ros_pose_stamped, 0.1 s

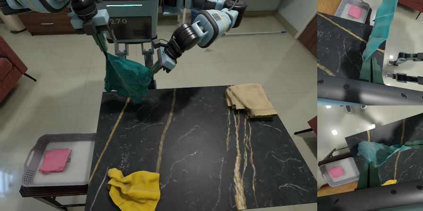R 490 -62 1091, 0 14 -99, 5 99 14, 2. L 510 112 972, 1 -63 -78, -100 -2 0, 2. Base. Camera 1043 102 1471, -58 5 -81, 7 100 1
right_pose: {position: {x: 0.4903, y: -0.0619, z: 1.0910}, orientation: {x: -0.024, y: -0.997, z: -0.072, w: 0.002}}
right_gripper: {position: 0.0017}
left_pose: {position: {x: 0.5100, y: 0.1123, z: 0.9716}, orientation: {x: 0.672, y: -0.661, z: 0.240, w: 0.233}}
left_gripper: {position: 0.0019}
base: {forward: 0.0000, left: 0.0000, turn_left: 0.000}

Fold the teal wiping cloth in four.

right_pose: {position: {x: 0.4905, y: -0.0677, z: 1.0809}, orientation: {x: -0.006, y: -0.996, z: -0.094, w: 0.000}}
right_gripper: {position: 0.0012}
left_pose: {position: {x: 0.5055, y: 0.1192, z: 0.9854}, orientation: {x: 0.685, y: -0.674, z: 0.198, w: 0.193}}
left_gripper: {position: 0.0000}
